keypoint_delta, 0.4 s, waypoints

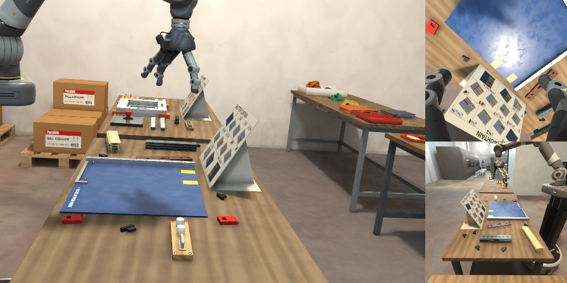R -106 165 1485, 0 100 0, -77 0 64, 139, tips 0 -83 176, 30 125 157, 0 79 179, -30 125 157. Base. Camera 541, 2 23 97, 100 -9 0

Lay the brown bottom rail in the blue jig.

R500563586468501510529500494t500512500i500500500m500482499r500500500
